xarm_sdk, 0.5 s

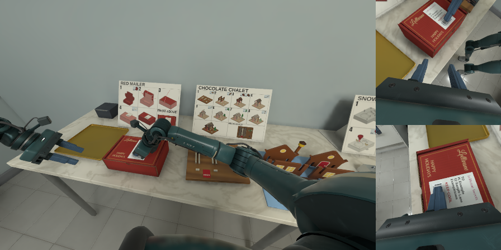R 538 64 889, 34 56 -75, 87 -49 4, 0. L 551 271 938, -2 -65 -76, -100 2 0, 50. Base. Camera 111 -29 1316, 76 -26 -59, -33 -95 0
right.set_servo_cartesian([538.3, 64.5, 888.7, 177.3, -41.0, 62.6])
right.set_gripper_position(0)
left.set_servo_cartesian([550.6, 271.2, 937.7, 179.6, -40.6, -91.1])
left.set_gripper_position(388)
base.move(0.0, 0.0, 0.0)

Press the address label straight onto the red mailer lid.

right.set_servo_cartesian([534.8, 60.4, 898.8, 177.7, -40.5, 62.4])
right.set_gripper_position(309)
left.set_servo_cartesian([551.9, 271.8, 936.7, 179.6, -40.6, -91.1])
